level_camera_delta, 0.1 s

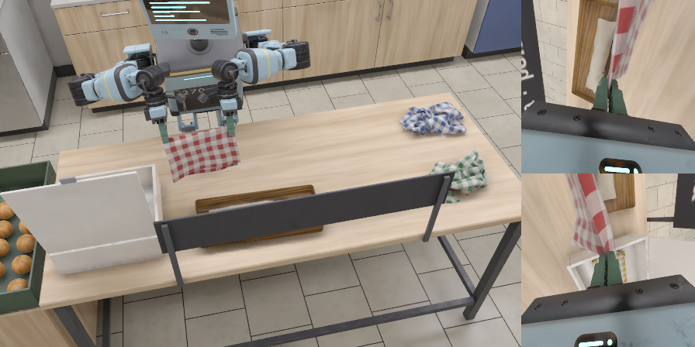R -354 1079 1229, 12 92 -36, 17 -38 -91, 2. L -138 1091 1272, 4 93 -37, -18 37 91, 4. Base. Camera 1386, -2 71 70, 100 3 0

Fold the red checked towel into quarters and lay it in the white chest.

R499500501500500500498 L500500500500500500496 B508465500
